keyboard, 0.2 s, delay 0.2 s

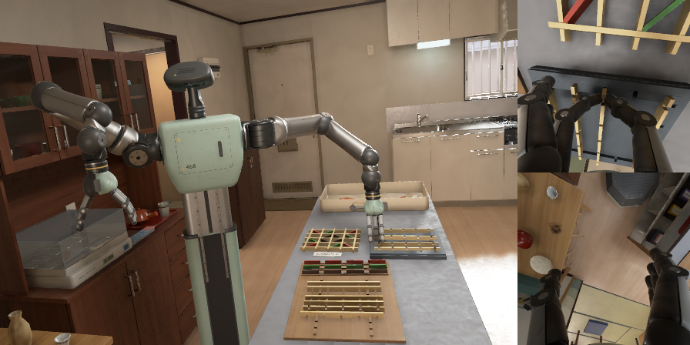R -473 330 1136, 0 100 0, 97 0 23, 126, tips 0 -75 145, 23 74 147, 0 74 147, -23 74 147. L 415 639 1604, 1 99 -13, 27 12 96, 0, tips 0 9 144, 23 -77 145, 0 -8 145, -23 -86 142. Base. Camera 687, -2 20 98, 99 11 0

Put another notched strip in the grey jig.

L> d1 f1 s1
